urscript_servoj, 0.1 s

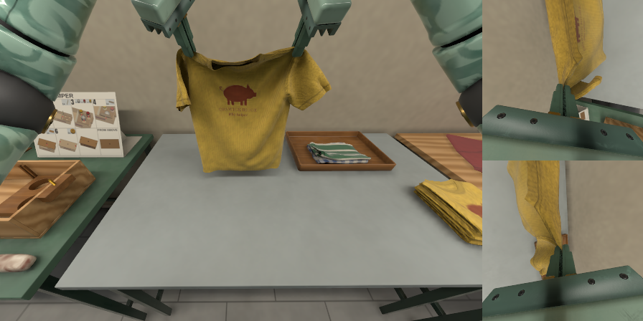R joints 119 20 -60 75 116 -133 -3, 623 -127 1260, 61 4 -79, 78 16 61, 3. L joints 115 15 -52 74 114 -141 -15, 625 117 1259, 60 -4 -80, -71 42 -56, 2. Torso joints 256. Base. Head 0 40. Camera 187 0 1299, 76 0 -64, 0 -100 0
servoj([2.0835, 0.3410, -1.0447, 1.3154, 2.0217, -2.3156, -0.0495]) # right
rq_move(249) # right
servoj([2.0113, 0.2629, -0.9020, 1.2844, 1.9920, -2.4663, -0.2576]) # left
rq_move(250) # left
set_torso([0.256])
set_base([0.000, 0.000, 0.0000])
set_head([-0.0005, 0.7000])

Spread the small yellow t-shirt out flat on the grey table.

servoj([2.0753, 0.2800, -1.0226, 1.1877, 1.9343, -2.3045, -0.1888]) # right
rq_move(244) # right
servoj([1.9950, 0.1944, -0.8459, 1.1576, 1.8540, -2.4424, -0.4763]) # left
rq_move(249) # left
set_base([0.000, 0.000, 0.0001])
